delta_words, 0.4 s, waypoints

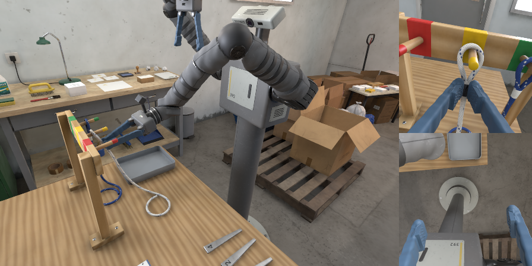R -40 120 941, 0 100 0, -68 0 73, 124. L -289 389 625, -75 28 -60, -63 0 78, 7. Camera 627, 2 48 88, 100 -3 0

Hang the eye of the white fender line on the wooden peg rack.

L down 1 tipaway 0 open 40
